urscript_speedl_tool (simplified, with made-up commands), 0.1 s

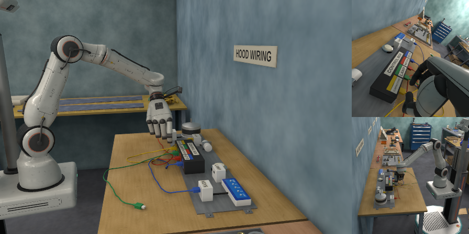R -36 425 1238, 13 99 -1, 8 -2 -100, 9, tips 24 45 154, 25 89 157, 9 62 95, -14 58 84, -31 57 76. Base. Camera 483, 0 24 97, 100 2 0

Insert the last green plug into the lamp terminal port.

speedl(in_tool([0.007, 0.002, -0.134, 0.00, 0.00, 0.00]), a=5)
rq_move(237)
set_thumb([0.000, 0.000, 0.000])
set_index([0.000, 0.000, 0.000])
set_middle([0.000, -0.008, 0.051])
set_ring([0.001, 0.002, -0.024])
set_little([0.000, 0.000, 0.000])
set_base([0.000, 0.000, 0.00])
